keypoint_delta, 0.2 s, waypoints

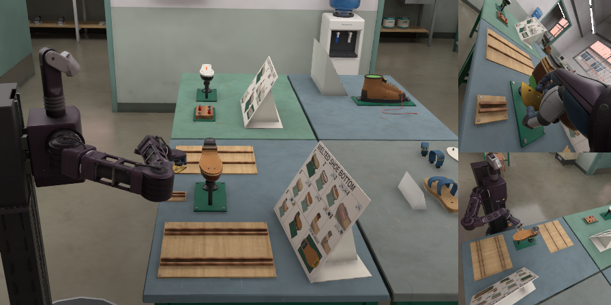R -167 845 1698, 20 96 20, 55 -28 78, 23, tips 13 15 91, 14 63 92, 5 38 54, -8 35 48, -18 34 44. Base. Camera 970, 1 41 91, 100 -2 0

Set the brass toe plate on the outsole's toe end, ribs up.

R519467490518494507493503488t500504499i501495499m500500500r500499501l500500500 B500500500
